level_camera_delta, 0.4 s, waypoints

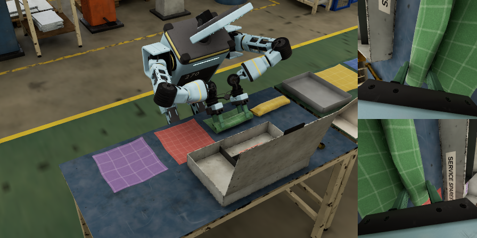R 209 1241 1568, 31 81 -49, 42 -58 -70, 43. L 353 1241 1654, 30 81 -51, -41 59 70, 43. Base. Camera 1272, -1 61 80, 100 1 0

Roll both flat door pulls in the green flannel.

R497498506485500491496 L497498506485500491496 B500500500
